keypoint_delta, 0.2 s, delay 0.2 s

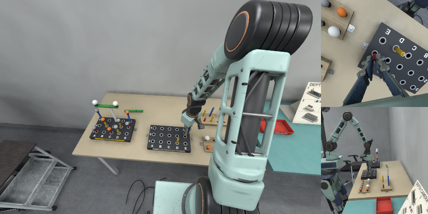R 163 667 400, 0 100 0, -76 0 -65, 10. Base. Camera 758, 0 74 67, 100 0 0

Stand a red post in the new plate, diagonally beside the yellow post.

R499503499491501493507501507 B500500500
